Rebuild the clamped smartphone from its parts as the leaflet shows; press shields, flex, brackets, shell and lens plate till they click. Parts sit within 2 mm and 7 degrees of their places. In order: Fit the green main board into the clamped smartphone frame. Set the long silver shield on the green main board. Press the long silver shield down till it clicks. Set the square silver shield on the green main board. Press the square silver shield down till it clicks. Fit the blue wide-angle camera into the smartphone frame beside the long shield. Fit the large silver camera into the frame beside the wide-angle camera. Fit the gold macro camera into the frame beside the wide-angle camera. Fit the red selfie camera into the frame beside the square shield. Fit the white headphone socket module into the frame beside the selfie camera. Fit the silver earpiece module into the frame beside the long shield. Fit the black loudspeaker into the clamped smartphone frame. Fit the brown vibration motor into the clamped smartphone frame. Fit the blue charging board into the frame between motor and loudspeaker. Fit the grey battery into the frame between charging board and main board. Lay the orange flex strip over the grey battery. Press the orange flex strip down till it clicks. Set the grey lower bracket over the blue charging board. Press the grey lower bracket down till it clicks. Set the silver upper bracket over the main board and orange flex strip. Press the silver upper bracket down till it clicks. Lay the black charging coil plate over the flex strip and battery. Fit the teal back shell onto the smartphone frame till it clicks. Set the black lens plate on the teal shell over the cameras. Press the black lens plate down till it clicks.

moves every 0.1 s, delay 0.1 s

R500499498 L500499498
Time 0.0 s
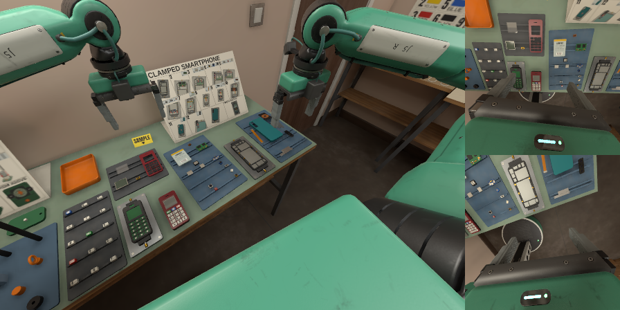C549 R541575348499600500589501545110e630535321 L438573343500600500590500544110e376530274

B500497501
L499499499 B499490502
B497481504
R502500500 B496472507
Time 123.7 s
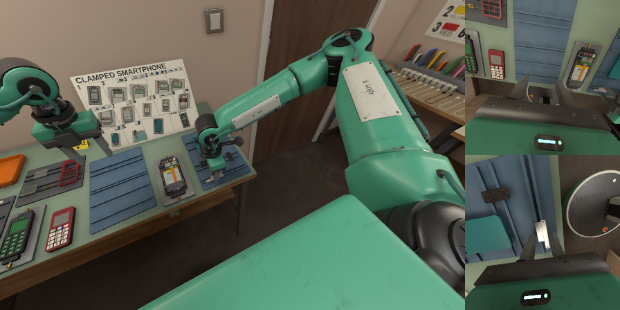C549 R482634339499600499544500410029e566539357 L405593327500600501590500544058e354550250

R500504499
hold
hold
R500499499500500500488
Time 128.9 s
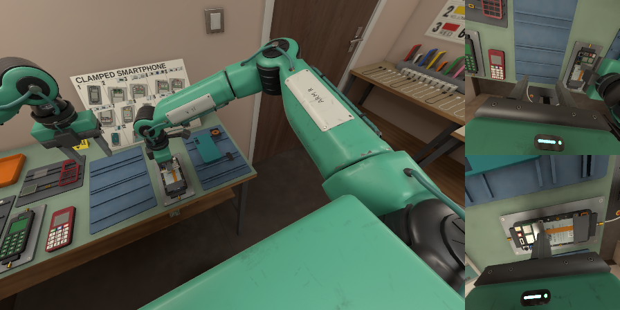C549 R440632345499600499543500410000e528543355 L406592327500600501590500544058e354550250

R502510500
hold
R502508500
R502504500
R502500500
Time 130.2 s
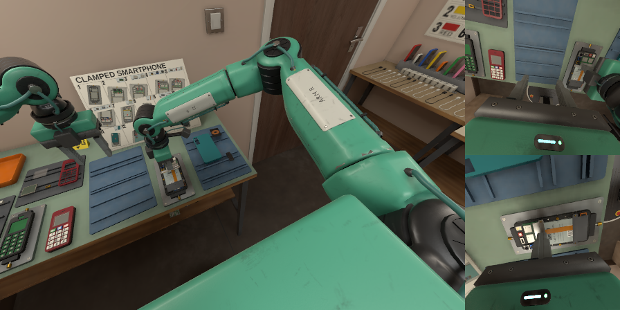C549 R441630346499600499547499412000e531542355 L406592326500600501590499544058e354550250

R527490540497471499540
R531493547496466499540
R532497547496465500527
R533499548496464500500
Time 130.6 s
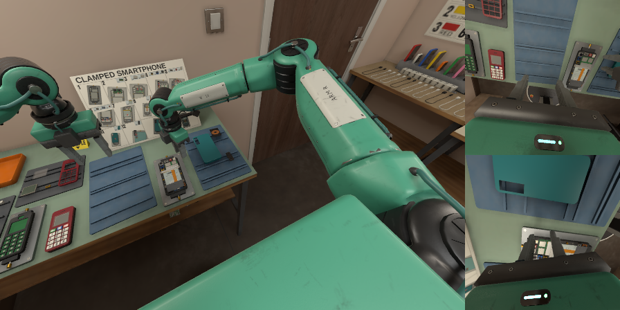C549 R452626365501600495580496441048e544545358 L406592326500600501590500544058e354550250

R532500548496464500500
R532501548495463501500e510512502
R532503548495464502500e507511501
R532505547496465502500
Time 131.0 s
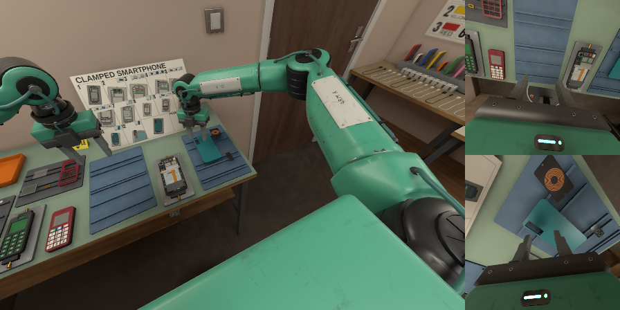C549 R464626384503599490599495485048e549549359 L406592326500600501590500544058e354550249

R528509541496469502500
R523511534497474502500
R513512518499485501500
R504509505
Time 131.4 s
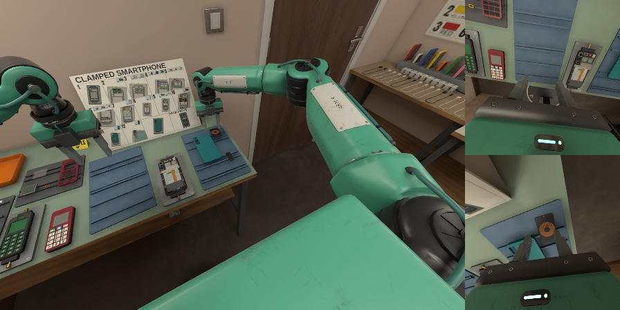C549 R476630403505599486595500532048e550555359 L406592326500600501590500544058e354550249

R500505499
hold
hold
R500499499
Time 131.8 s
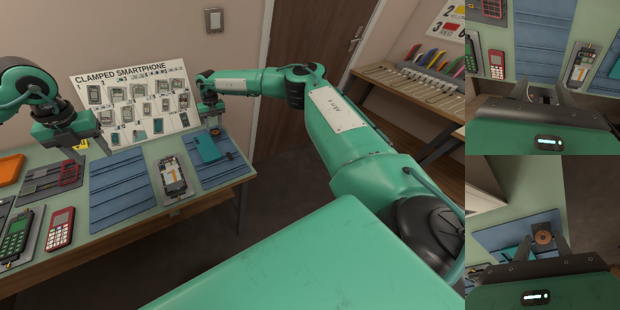C549 R477633404505599486594500535048e550557359 L406592326500600501590500544058e354550249

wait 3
R500499498
hold
R500499499
hold
hold
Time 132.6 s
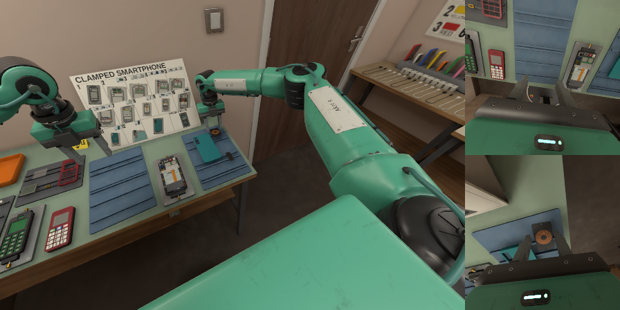C549 R477633404505599486594500535048e549557359 L406592326500600501590500544058e354550249

R501501499
R502504499
R502505499
R501504498500501500500
hold
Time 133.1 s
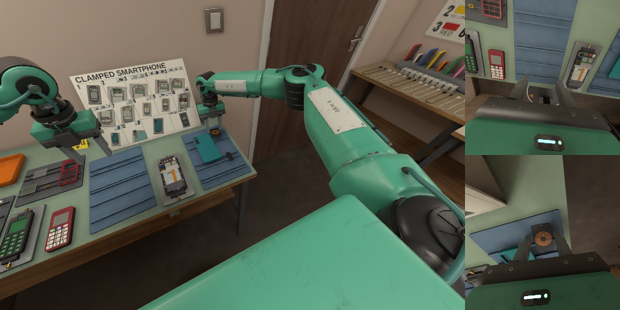C549 R477635404505599486594500535048e549558359 L406592326500600501590500544058e354550249

R501500499
R501500499500500500488
hold
R500499499
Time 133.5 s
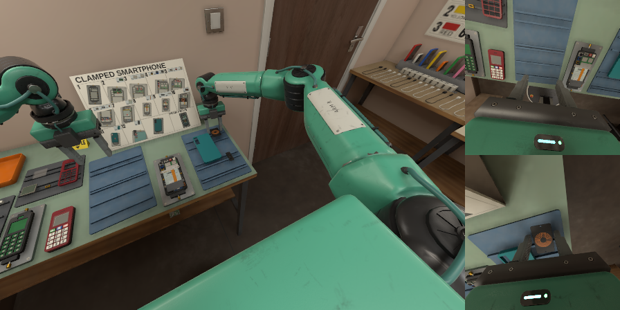C549 R477636404505599486594500535041e549558359 L406592326500600501590500544058e354550249

hold
hold
R501499499500500500494
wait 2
R500486499
R499474496500501500500
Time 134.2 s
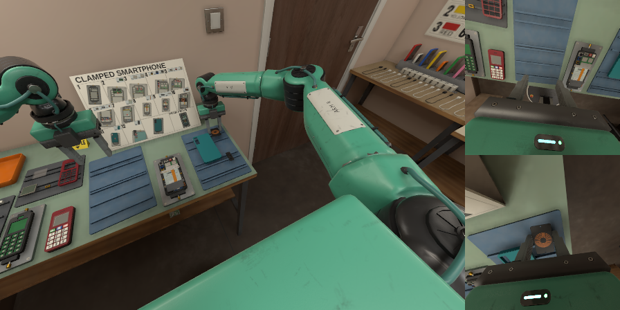C549 R477636404506599486594500535041e550557359 L406592326500600501590500544058e354550249

R492475482502510499500
R485485466503521498500
R479490454504528498500e503485499
R475493447505533498500
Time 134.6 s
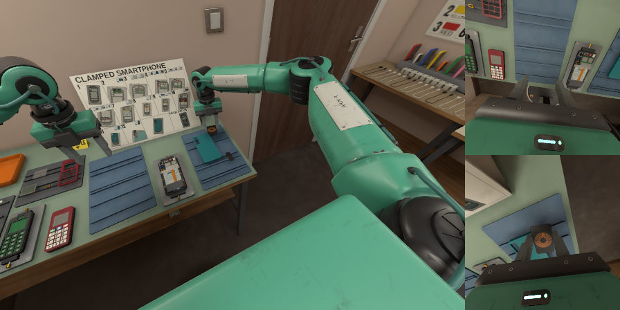C549 R473627394505599488599497514041e553550359 L406592326500600501590500544058e354550249

R473495444505535498500
R473497444504536499500
R474499445504536500500
R474501445504536500500e479489497
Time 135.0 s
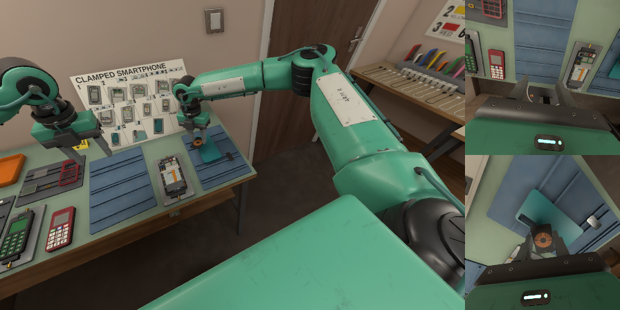C549 R462625373503600492595495468041e550546359 L406592326500600501590500544058e354550250

R473503444504536501500e474489496
R473504445504535501500e470492495
R477507451503531501500e469494494
R482509461502525501500e474500495
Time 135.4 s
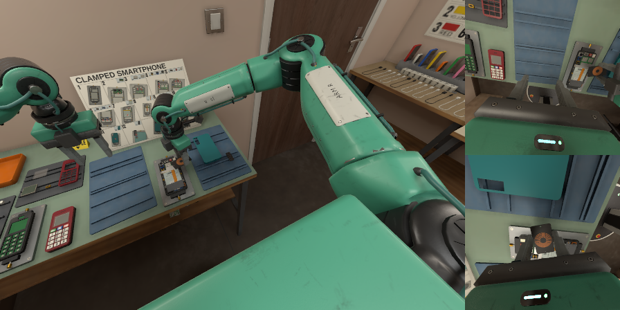C549 R450627345500600498560498420041e536540356 L406593326500600501590500544058e354550250

R491509478501514501500e484503497
R498508492500505501500
R501504499
hold
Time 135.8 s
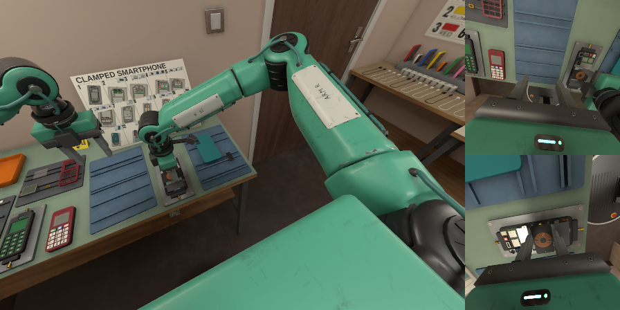C549 R446631337499600499544500410041e532540355 L406592327500600501590500544058e354550250

R501499500
hold
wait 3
R502499500
hold
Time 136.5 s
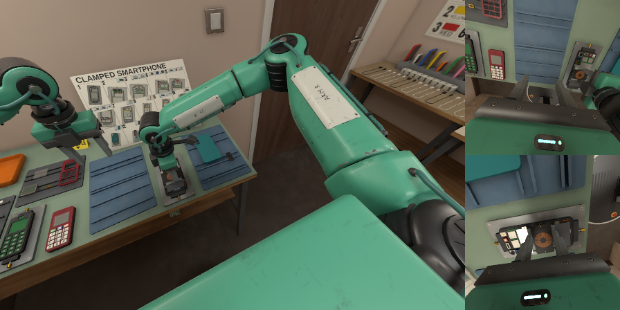C549 R446631338499600499544500410041e532541355 L406592326500600501590500544058e354550250

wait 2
R501500500
hold
R501501499
R501501499
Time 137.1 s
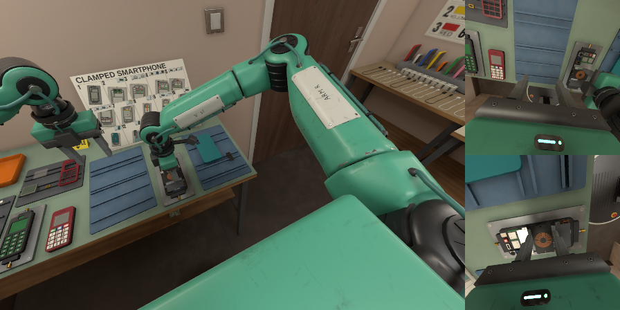C549 R446632338499600499544500410041e533541355 L406592326500600501590500544058e354550250

R501502499
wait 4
R502501500
hold
hold
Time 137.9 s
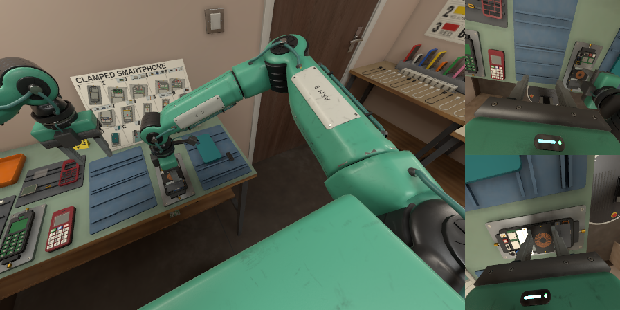C549 R446632338499600499544500410041e533541356 L406592327500600501590500544058e354550250

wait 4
R501501499
R500501499
hold
R500501499
hold
hold
hold
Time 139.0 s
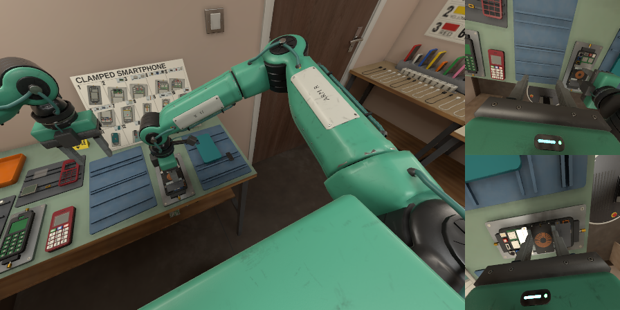C549 R446632338499600499544500410041e532541355 L406592327500600501590500544058e354550250

R502501500
R503501500
hold
R503501500
hold
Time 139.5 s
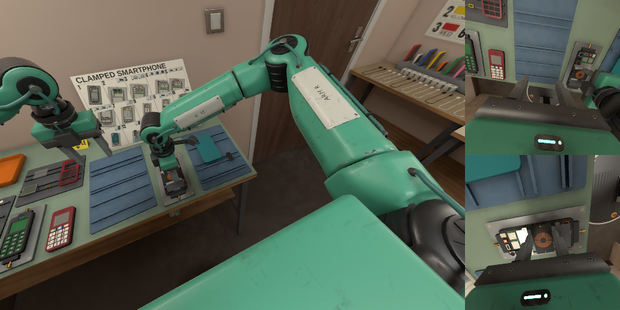C549 R446632338498600499544500410041e533541356 L406592327500600501590500544058e354550250

R503501501
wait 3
R502501500
R501501501
hold
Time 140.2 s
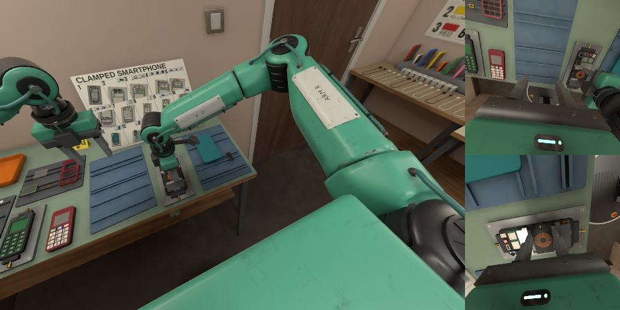C549 R446632338498600499544500410041e533541356 L406592327500600501590500544058e354550250

R501501500
R501501499
R500501499
hold
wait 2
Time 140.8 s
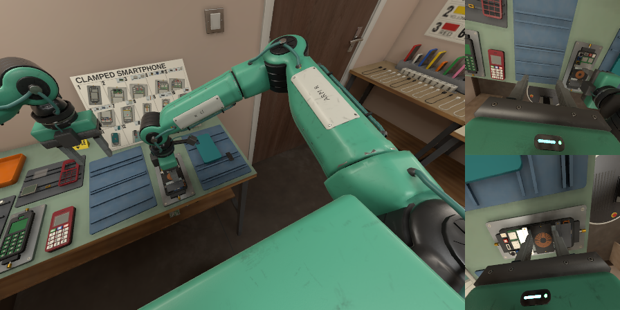C549 R446632338499600499544500410041e532541355 L406592327500600501590500544058e354550250

R501501499
R502501498
hold
R502501499
R503501500
hold
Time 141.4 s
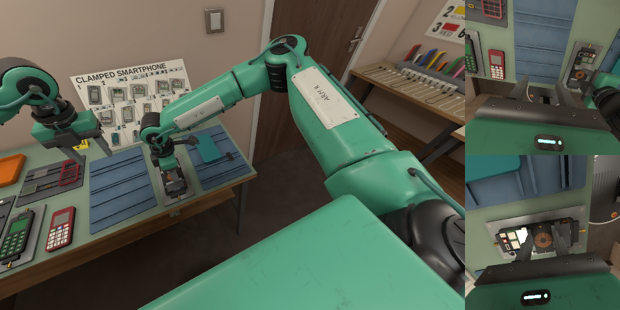C549 R446632338499600499544500410041e533541355 L406592327500600501590500544058e354550250

hold
hold
R502501500
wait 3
R503501499
R502501499
R501501499
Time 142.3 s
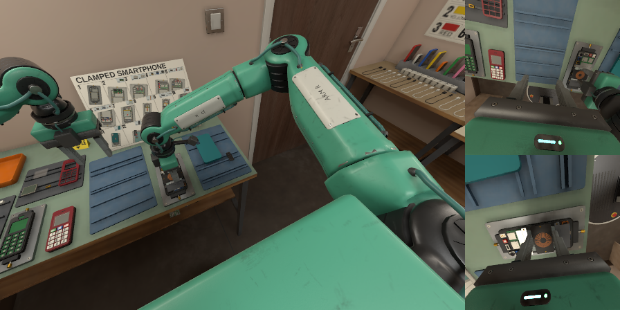C549 R447632338498600499544500410041e533541356 L406592327500600501590500544058e354550250

R500501498
hold
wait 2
R500501500
R499501502
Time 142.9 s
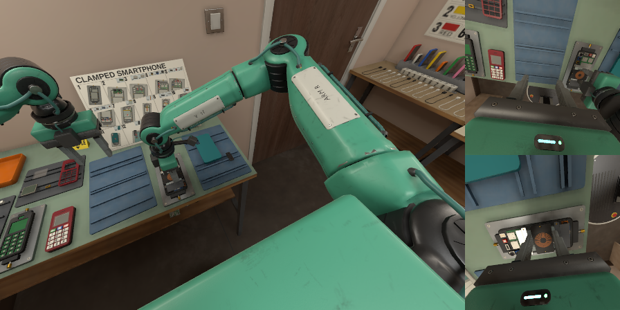C549 R446632337499600499544500410041e533541355 L406592327500600501590500544058e354550250

R500501502
R502501501
hold
R503501501
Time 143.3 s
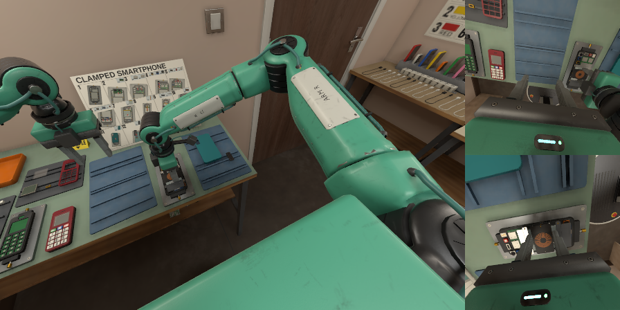C549 R446632338499600499544499410041e533542356 L406592327500600501590500544058e354550250

hold
hold
hold
R501497499
R501494497
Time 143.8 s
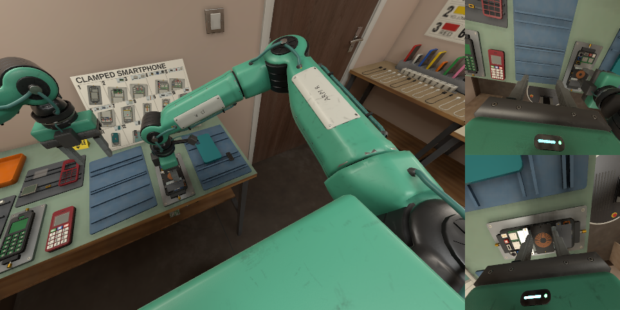C549 R446632338499600499544500410041e533542356 L406592327500600501590500544058e354550250

R500494497
hold
hold
hold
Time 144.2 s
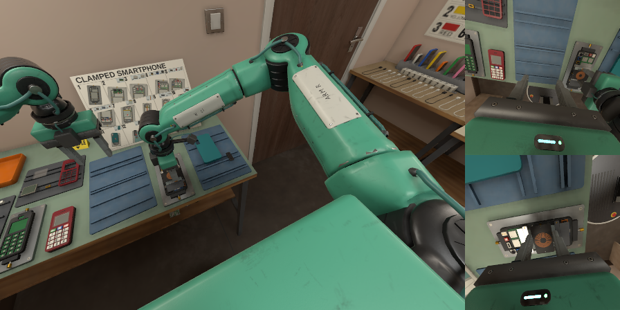C549 R446630338499600499544500410041e533541355 L406592326500600501590500544058e354550250

R502501500
R502503500
R501503500
R501503500
R501502499
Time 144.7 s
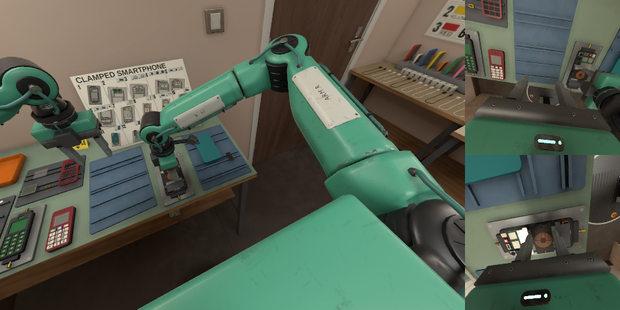C549 R446632338499600499544500410041e533542355 L406592326500600501590500544058e354550250

R501502499
hold
hold
R501501499
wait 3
R500501498
hold
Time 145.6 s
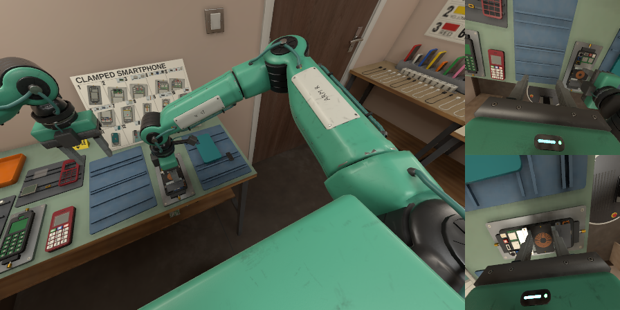C549 R446632338499600499544500410041e533542356 L406592327500600501590500544058e354550250

R501501499
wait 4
R500501499
hold
R500501499
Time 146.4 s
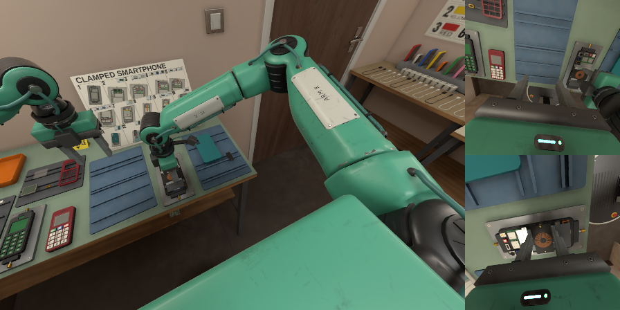C549 R446632338499600499544500410041e532542356 L406592327500600501590500544058e354550250

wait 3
R502501500
hold
R503501500
hold
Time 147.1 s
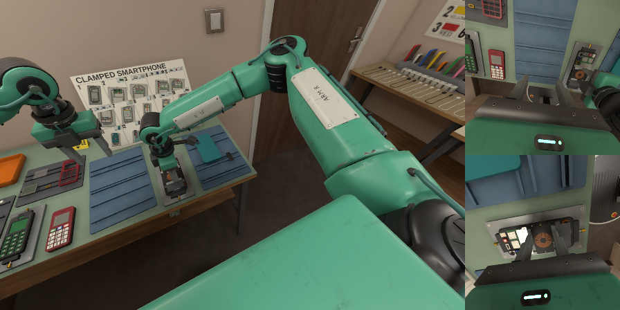C549 R446632338499600499544500410041e532542356 L406592327500600501590500544058e354550250

R503501500
hold
R502501500
hold
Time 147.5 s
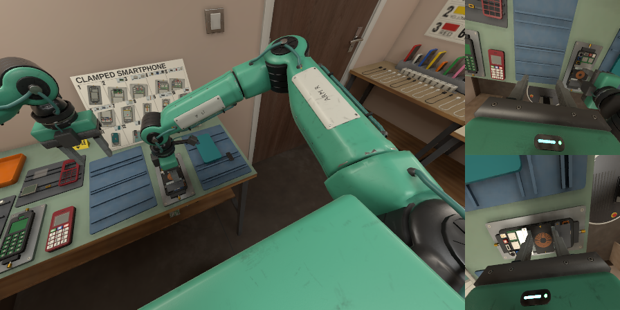C549 R446632338499600499544500410041e533542356 L406592327500600501590500544058e354550250

hold
R501501500
R500501500
hold
R500501499
R500501499
R500501499
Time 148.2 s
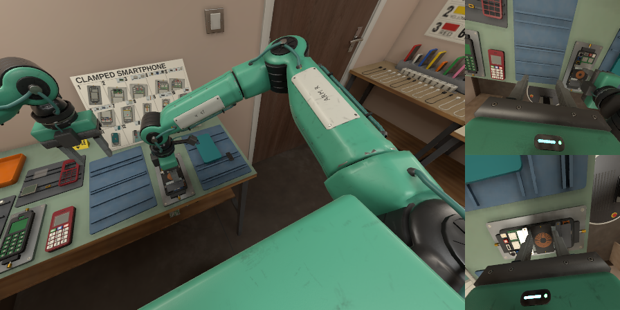C549 R446632338499600499544500410041e533542356 L406592327500600501590500544058e354550250

R500501499
R500501499
hold
hold
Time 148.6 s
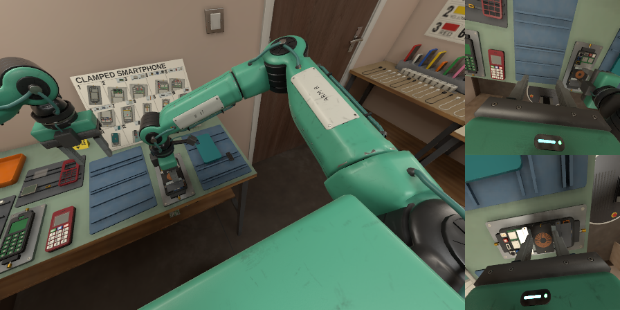C549 R446632338499600499544500410041e532542356 L406592327500600501590500544058e354550250

R501501498
R502501498
hold
R503501499
hold
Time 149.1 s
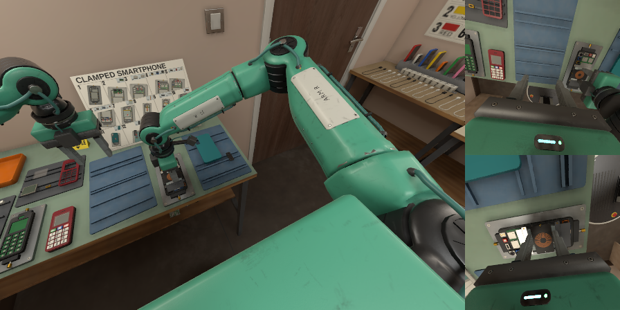C549 R446632338499600499544500410041e532542356 L406592327500600501590500544058e354550250

R503501500
hold
hold
hold
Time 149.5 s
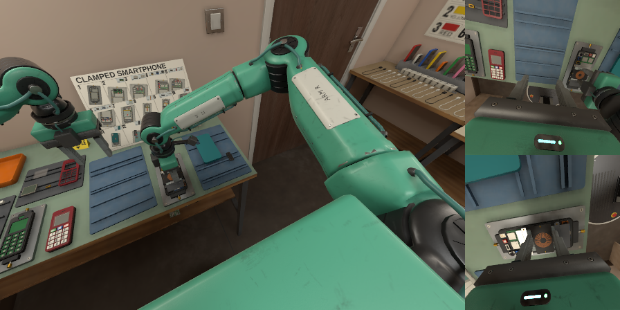C549 R447632338499600499544500410041e533542356 L406592327500600501590500544058e354550250

hold
R502501499
R501501499
R500501498
hold
R500501498
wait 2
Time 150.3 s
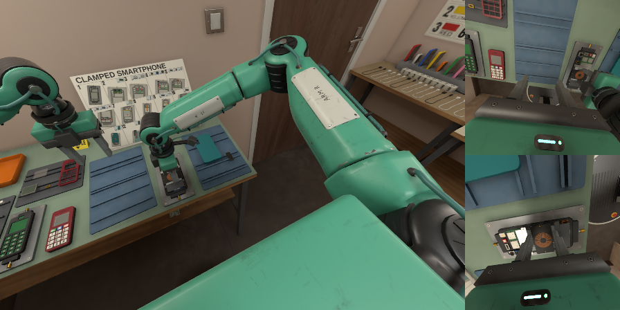C549 R446632337499600499544500410041e533542355 L406592327500600501590500544058e354550250

hold
R500501500
R499501502
R500501502
R502501501
R503501501
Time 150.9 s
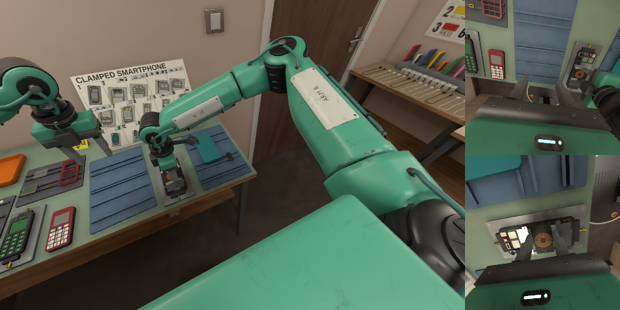C549 R446632338499600499544500410041e532542356 L406592327500600501590500544058e354550250

R503501501
hold
R502501500500501500500
hold
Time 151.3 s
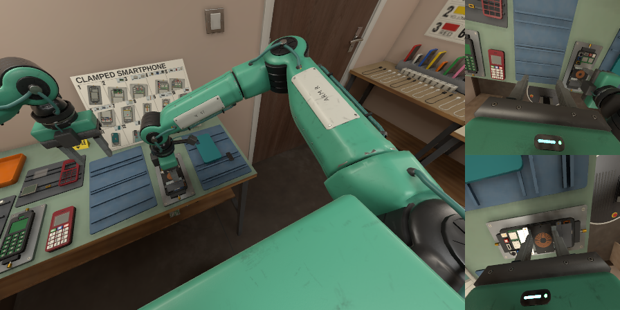C549 R446632338499600499544500410041e533542356 L406592327500600501590500544058e354550250

hold
R502497499
R502493498
hold
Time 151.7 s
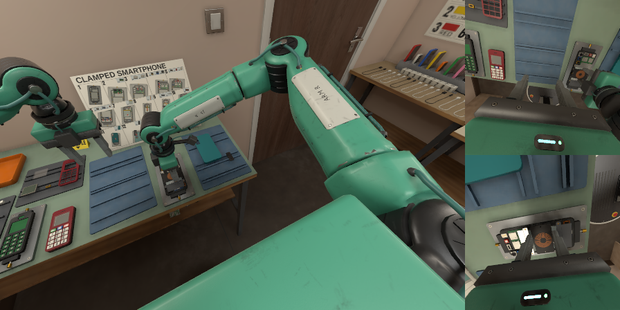C549 R446632338499600499544500410041e533542356 L406592327500600501590500544058e354550250

hold
R501499499
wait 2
R500501499
R500503499500499500500
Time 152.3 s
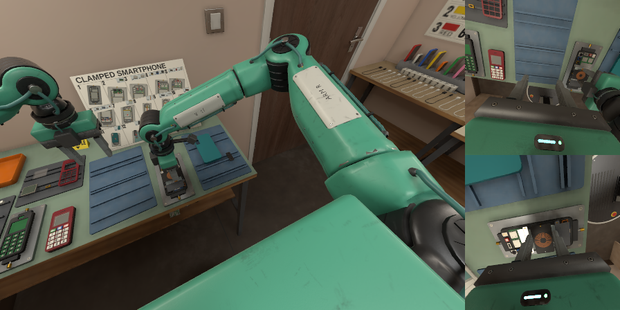C549 R446630338499600499544500410041e533541355 L406592326500600501590500544058e354550250

R501503499
R501502499
hold
hold
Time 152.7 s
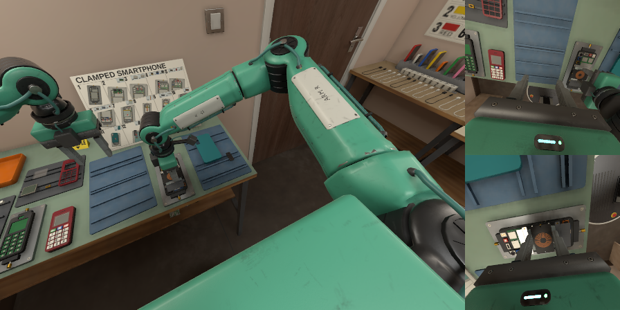C549 R446632338499600499544499410041e533542355 L406592326500600501590500544058e354550250

R501499500
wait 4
R501500499500500500510
R501500499500500500504
hold
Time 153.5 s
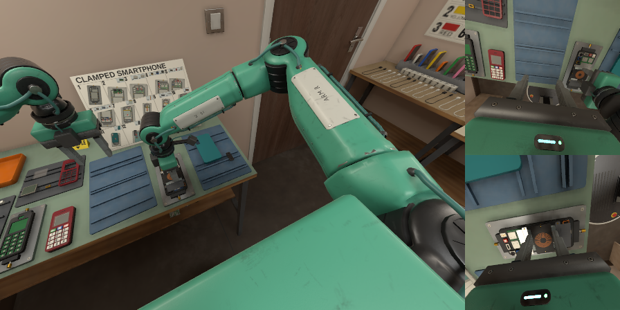C549 R446632338499600499544499410051e533542356 L406592326500600501590500544058e354550250

hold
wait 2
R501495499
R503491501500498500500
R509488511500486500500
